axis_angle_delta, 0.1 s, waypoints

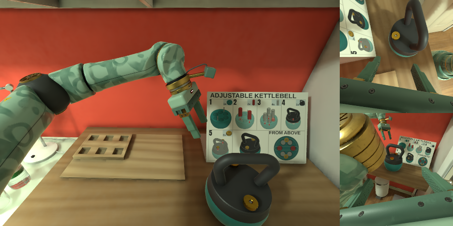R 107 -346 282, 80 57 -19, 59 -72 35, 110. L 541 80 250, -2 -50 -86, -100 5 -1, 70. Base. Head 22 31. Camera 189 34 503, 79 32 -52, 37 -93 0

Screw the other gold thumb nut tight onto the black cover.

right position: 0.0 0.0 0.0
left position: -0.1 0.8 0.6; rotation: 0.20 0.42 0.89 1.7
base: 0.0 0.0 0.0
head: -0.6 0.2
